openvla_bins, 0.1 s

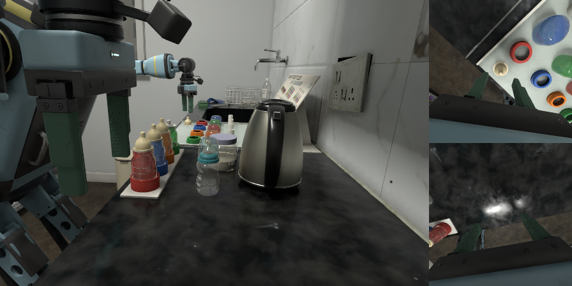R -119 19 272, -3 96 29, -7 28 -96, 89. L -132 -164 1269, -1 96 27, 54 23 -81, 52. Base. Camera 276, 3 -96 -27

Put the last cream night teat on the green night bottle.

128 128 128 128 128 128 206 128 137 130 128 128 128 121 128 128 128
